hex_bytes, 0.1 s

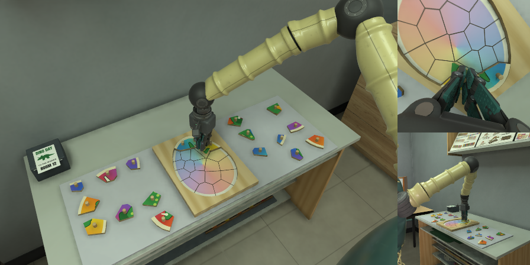R -1 876 788, 0 100 0, -82 0 57, 5. Camera 944, -1 72 69, 100 2 0

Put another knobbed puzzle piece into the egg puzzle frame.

7FB801838800800800F15
